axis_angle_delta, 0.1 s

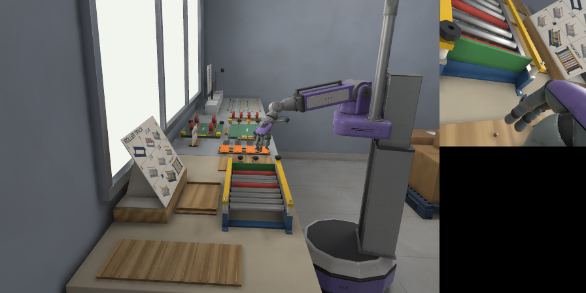R 497 364 118, 0 -1 -100, 47 88 -1, 43, tips 15 19 122, 24 77 123, 7 77 123, -9 31 78, -18 32 70. Base. Camera 209 2024 633, 29 -91 -29, -95 -31 1

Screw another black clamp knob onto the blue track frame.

position: 1.7 -3.8 -1.3; rotation: 0.00 0.00 1.00 17.5; gripper: 4.3; thumb: 0.0 0.0 0.0; index: 0.0 0.1 0.0; middle: 0.0 0.0 0.0; ring: 0.0 0.0 -0.1; little: 0.0 0.0 0.0
base: 0.0 0.0 0.0
